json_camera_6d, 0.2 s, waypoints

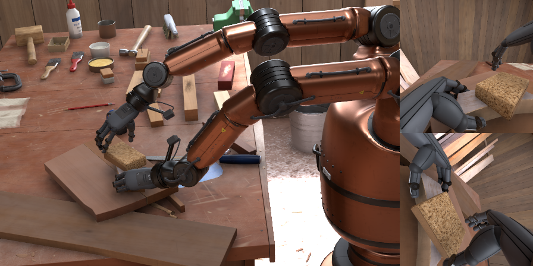R -220 28 1774, -21 75 63, -76 28 -58, 76, tips 13 -5 104, 18 84 106, 4 84 106, -11 84 102. L -180 119 1714, -31 18 93, 93 -12 34, 48, tips 13 -7 105, 18 -68 106, 3 -67 105, -10 -65 102. Camera 985, -6 -88 -48
{"right": {"position": [-0.220, 0.028, 1.774], "rotation": [0.614, 0.603, -0.509, -0.761, 0.281, -0.585], "gripper": 0.076, "thumb": [0.013, -0.005, 0.104], "index": [0.018, 0.084, 0.106], "middle": [0.004, 0.084, 0.106], "ring": [-0.011, 0.084, 0.102]}, "left": {"position": [-0.180, 0.119, 1.714], "rotation": [-0.175, -0.975, 0.133, 0.934, -0.122, 0.337], "gripper": 0.048, "thumb": [0.013, -0.007, 0.105], "index": [0.018, -0.068, 0.106], "middle": [0.003, -0.067, 0.105], "ring": [-0.010, -0.065, 0.102]}}

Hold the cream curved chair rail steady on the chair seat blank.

{"right": {"position": [-0.215, 0.001, 1.754], "rotation": [0.614, 0.603, -0.509, -0.761, 0.282, -0.584], "gripper": 0.076, "thumb": [0.013, -0.005, 0.104], "index": [0.018, 0.084, 0.105], "middle": [0.004, 0.084, 0.106], "ring": [-0.011, 0.084, 0.102]}, "left": {"position": [-0.178, 0.117, 1.708], "rotation": [-0.179, -0.975, 0.132, 0.934, -0.126, 0.335], "gripper": 0.066, "thumb": [0.013, 0.003, 0.104], "index": [0.018, -0.080, 0.106], "middle": [0.003, -0.078, 0.105], "ring": [-0.010, -0.075, 0.102]}}
